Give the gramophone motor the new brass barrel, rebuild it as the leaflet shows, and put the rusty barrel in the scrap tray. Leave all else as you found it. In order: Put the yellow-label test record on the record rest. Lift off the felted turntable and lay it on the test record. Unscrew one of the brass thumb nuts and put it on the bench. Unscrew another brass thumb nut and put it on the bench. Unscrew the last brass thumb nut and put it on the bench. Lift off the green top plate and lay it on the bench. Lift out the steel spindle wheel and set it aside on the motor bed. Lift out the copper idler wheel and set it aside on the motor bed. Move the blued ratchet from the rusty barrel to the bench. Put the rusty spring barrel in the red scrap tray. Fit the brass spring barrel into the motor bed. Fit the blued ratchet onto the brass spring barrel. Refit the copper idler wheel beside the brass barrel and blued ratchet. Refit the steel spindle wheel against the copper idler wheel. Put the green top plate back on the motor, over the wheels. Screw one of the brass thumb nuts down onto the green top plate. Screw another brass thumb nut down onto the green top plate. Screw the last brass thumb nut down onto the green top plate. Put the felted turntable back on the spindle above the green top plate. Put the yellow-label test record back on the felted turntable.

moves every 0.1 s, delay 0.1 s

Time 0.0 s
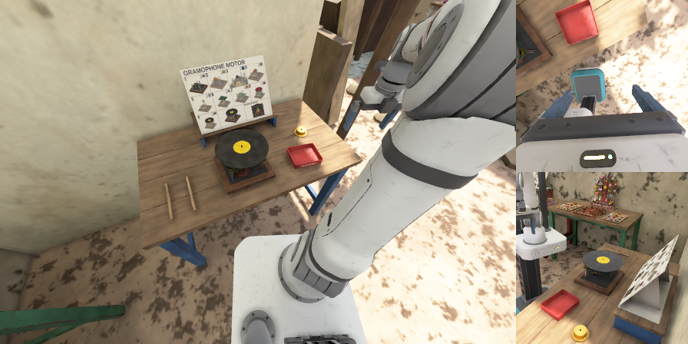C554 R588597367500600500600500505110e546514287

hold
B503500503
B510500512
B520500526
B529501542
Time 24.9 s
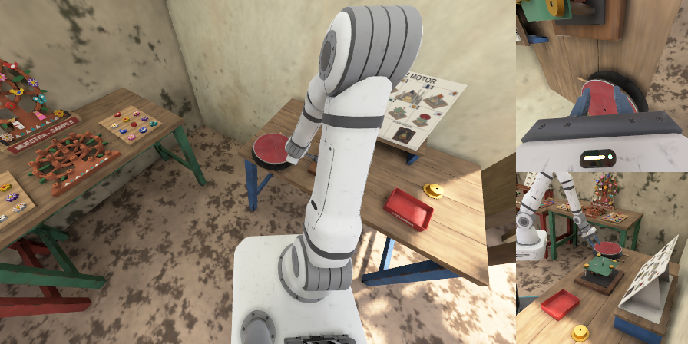C554 R546656391516582555463557427042e537525317

R534494499486490504500
R535494499485489503500
R536495498484488502500
R536494498483487501500
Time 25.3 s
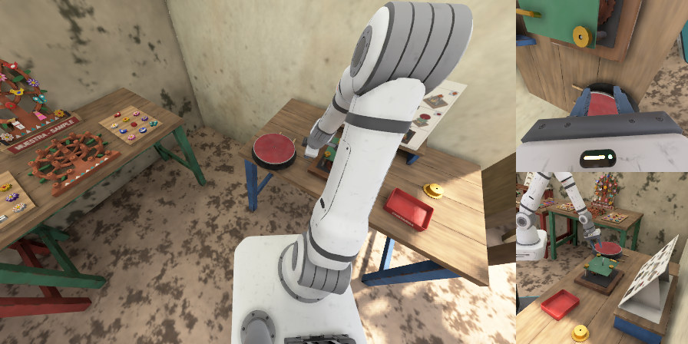C554 R560653391504592539471538412042e546524315

R536494498482486499500
R536493497481485498500
R532494497482487498500
R525495498486490498500
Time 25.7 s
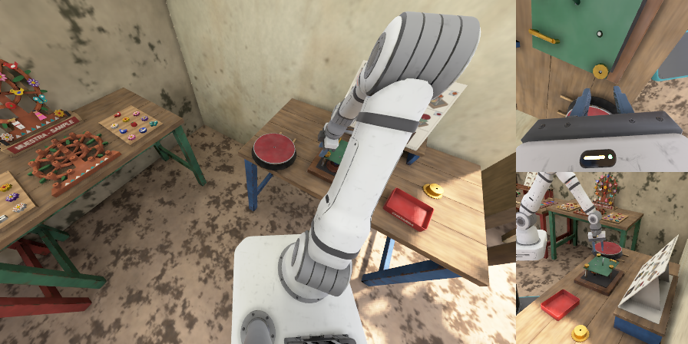C554 R575651391499599515490514402042e554527319

R516496499491494498500
hold
hold
hold
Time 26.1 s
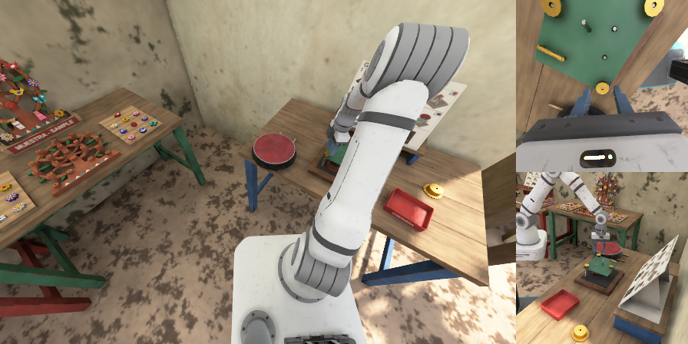C554 R582649390500600500500500400042e557531323

hold
R500500500
R500501500
R498510500
R497518500
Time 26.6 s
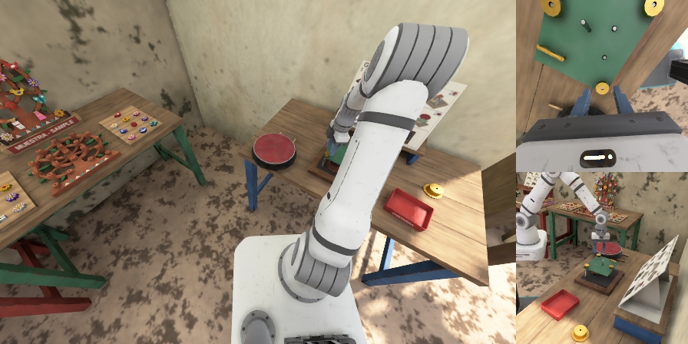C554 R582650390500600501500501400042e557531323

R497518500
R499511500
R500505500500500500500
hold
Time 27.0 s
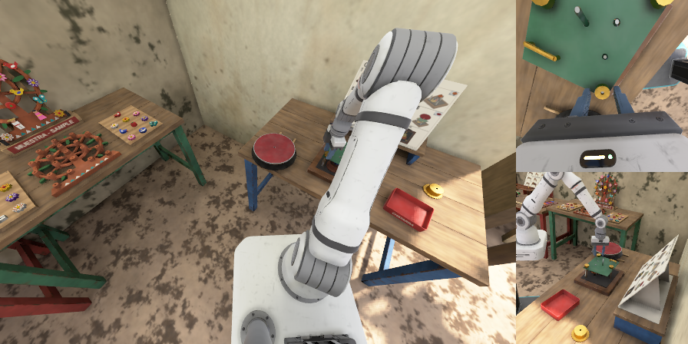C554 R581656390500600500500500400042e558533327

R500500500
R500500499500500500460
R500500499500500500460
R500499500500500500460
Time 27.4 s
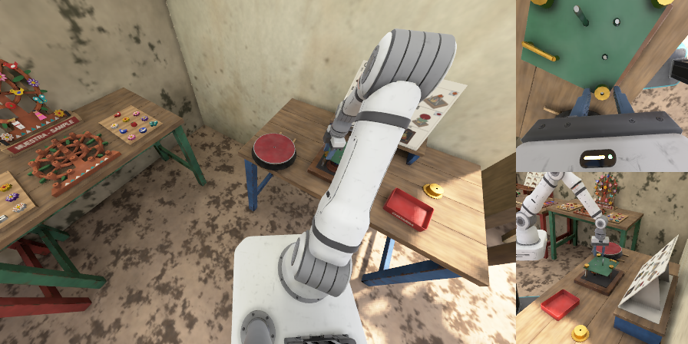C554 R581657390500600500500500400042e558533327

R500499500500500500460
hold
hold
R500500501500496500500
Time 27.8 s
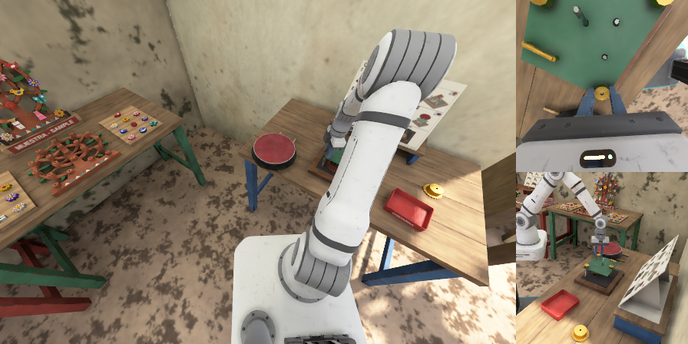C554 R581656390500600500500500400026e558533327

R500500501500477500500
R500500501500456500500
R500500501500444500500
R500500501500442500500
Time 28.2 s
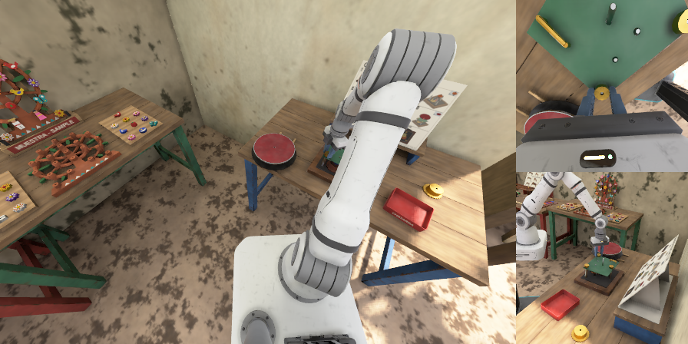C554 R581656390500600500530500405026e558533327

R500500501500442500500
R500500501500445500500
R499500502500464501500
R499500502
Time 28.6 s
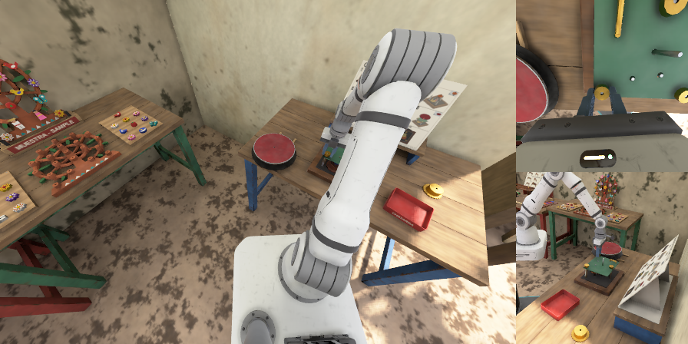C554 R582656390500600500593500463026e558533327

hold
R499500502501499500500
hold
hold
